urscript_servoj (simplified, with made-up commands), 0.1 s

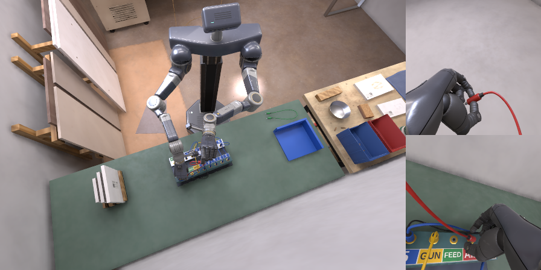R joints 30 80 -77 50 66 -55 31, 724 -220 971, 2 19 -98, 99 -12 0, 10, tips 15 29 124, 15 65 125, 6 43 75, -10 41 67, -21 39 60. L joints -9 93 -76 50 -23 -48 95, 744 -130 1330, 93 -19 -30, -31 -1 -95, 1, tips 17 -35 106, 19 -56 107, 7 -45 63, -10 -43 56, -22 -42 51. Torso joints 589. Base. Camera 898 -150 2131, -35 4 -94, 7 100 1
right: servoj([0.5280, 1.3906, -1.3514, 0.8776, 1.1491, -0.9601, 0.5486])
right: rq_move(228)
right: set_thumb([0.015, 0.029, 0.124])
right: set_index([0.015, 0.065, 0.125])
right: set_middle([0.006, 0.043, 0.075])
right: set_ring([-0.010, 0.041, 0.067])
right: set_little([-0.021, 0.039, 0.060])
left: servoj([-0.1586, 1.6153, -1.3297, 0.8673, -0.3958, -0.8351, 1.6632])
left: rq_move(253)
left: set_thumb([0.017, -0.035, 0.106])
left: set_index([0.019, -0.056, 0.107])
left: set_middle([0.007, -0.045, 0.063])
left: set_ring([-0.010, -0.043, 0.056])
left: set_little([-0.022, -0.042, 0.051])
set_torso([0.589])
set_base([0.000, 0.000, 0.0000])

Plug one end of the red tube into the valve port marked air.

right: servoj([0.5331, 1.4086, -1.3862, 0.9070, 1.1545, -0.9611, 0.5861])
right: rq_move(227)
right: set_thumb([0.015, 0.028, 0.125])
right: set_index([0.015, 0.065, 0.126])
right: set_ring([-0.010, 0.041, 0.066])
left: servoj([-0.1586, 1.6141, -1.3302, 0.8674, -0.3973, -0.8355, 1.6648])
left: rq_move(255)
left: set_thumb([0.019, -0.051, 0.097])
left: set_index([0.022, -0.042, 0.098])
left: set_ring([-0.011, -0.042, 0.056])
left: set_little([-0.021, -0.041, 0.051])
set_base([0.000, 0.000, -0.0002])
